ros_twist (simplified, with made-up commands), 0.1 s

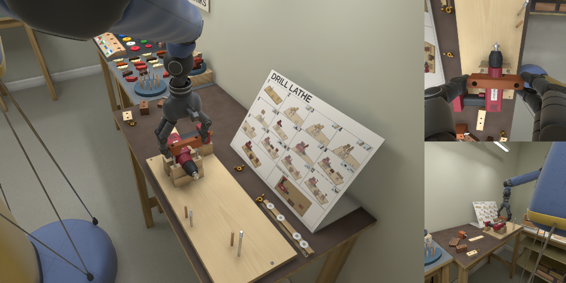R 549 -456 174, 1 1 -100, -100 8 0, 96, tips 0 -62 177, 15 61 178, -15 53 178. Base. Camera 244 -1098 749, 42 66 -63, 85 -53 0

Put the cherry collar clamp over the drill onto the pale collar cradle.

twist: {linear: {x: 0.004, y: 0.000, z: -0.046}, angular: {x: 0.00, y: 0.00, z: 0.00}}
gripper: {position: 0.081}
thumb: {thumb_x: 0.000, thumb_y: 0.000, thumb_z: 0.000}
index: {index_x: 0.000, index_y: 0.000, index_z: 0.000}
middle: {middle_x: 0.000, middle_y: 0.000, middle_z: 0.000}
cmd_vel: {linear: {x: 0.000, y: 0.000}, angular: {z: 0.00}}
